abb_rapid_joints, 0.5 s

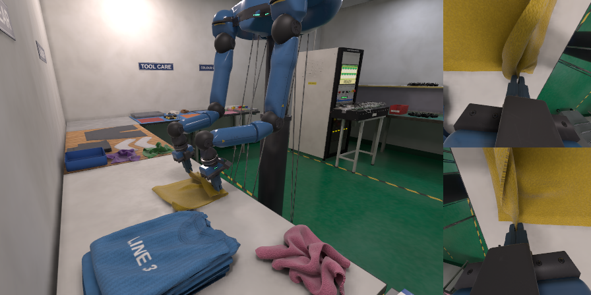R joints -22 8 80 4 -102 -75, 395 -75 840, -27 -3 -96, 96 11 -27, 5. L joints -6 1 88 4 -104 -76, 376 168 841, -27 -4 -96, -95 -12 27, 4. Torso joints 796. Base. Camera 830 895 1278, -52 -80 -29, -84 55 -1
T_ROB_R: MoveAbsJ [-21.5,7.9,79.5,4.0,-102.5,-74.9], vmax, fine, tool0;
T_ROB_R: g_MoveTo 4.6;
T_ROB_L: MoveAbsJ [-6.4,0.7,88.3,3.9,-104.4,-76.2], vmax, fine, tool0;
T_ROB_L: g_MoveTo 3.6;
Set_torso [796.3];
Set_base [0.0,0.0,0.0];

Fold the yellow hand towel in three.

T_ROB_R: MoveAbsJ [-21.5,9.9,73.7,4.1,-100.6,-75.1], vmax, fine, tool0;
T_ROB_R: g_MoveTo 3.3;
T_ROB_L: MoveAbsJ [-6.3,2.4,82.9,4.0,-102.5,-76.4], vmax, fine, tool0;
T_ROB_L: g_MoveTo 3.8;
Set_base [0.0,-0.1,0.0];
